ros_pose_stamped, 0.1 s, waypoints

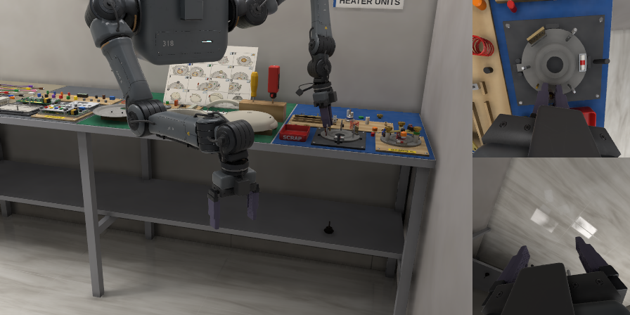R 587 -120 -2, 0 0 -100, 0 -100 0, 94. L 167 529 53, 21 12 -97, 50 -87 0, 15. Base. Camera 1499 -656 531, -81 48 -34, 50 86 2
right_pose: {position: {x: 0.5867, y: -0.1196, z: -0.0025}, orientation: {x: 1.000, y: 0.000, z: 0.000, w: 0.000}}
right_gripper: {position: 0.0940}
left_pose: {position: {x: 0.1673, y: 0.5288, z: 0.0526}, orientation: {x: -0.959, y: -0.255, z: -0.117, w: 0.030}}
left_gripper: {position: 0.0145}
base: {forward: 0.0000, left: 0.0000, turn_left: 0.000}

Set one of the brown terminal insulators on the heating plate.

right_pose: {position: {x: 0.5870, y: -0.1199, z: -0.0027}, orientation: {x: 1.000, y: 0.000, z: 0.000, w: 0.000}}
left_pose: {position: {x: 0.1673, y: 0.5288, z: 0.0406}, orientation: {x: -0.959, y: -0.257, z: -0.117, w: 0.030}}
left_gripper: {position: 0.0077}
base: {forward: 0.0001, left: 0.0004, turn_left: 0.000}
